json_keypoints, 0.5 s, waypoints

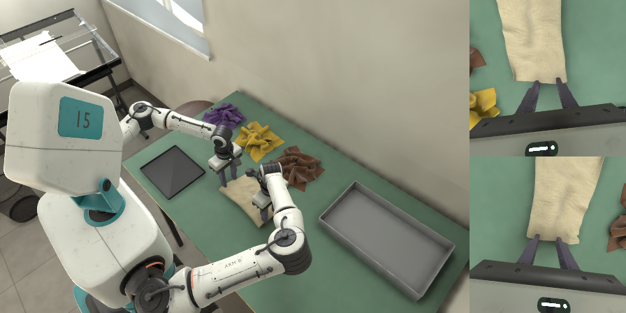R 501 -156 28, -1 0 -100, 100 1 -1, 44. L 500 71 27, 1 0 -100, -100 -1 -1, 44. Base. Camera 82 -532 1025, 40 52 -76, 74 -67 -7
{"right": {"points": [502.0, -155.9, 147.5, 469.3, -156.3, 27.7, 533.2, -155.9, 27.3]}, "left": {"points": [499.6, 70.5, 147.2, 468.2, 70.3, 27.0, 532.3, 70.9, 27.4]}, "base": [0.0, 0.0, 0.000]}

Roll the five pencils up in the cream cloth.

{"right": {"points": [501.7, -155.7, 133.5, 469.4, -156.1, 13.6, 533.3, -155.6, 13.4]}, "left": {"points": [500.2, 69.7, 133.7, 470.4, 69.4, 13.5, 531.5, 70.0, 13.9]}, "base": [-0.1, 0.0, 0.000]}
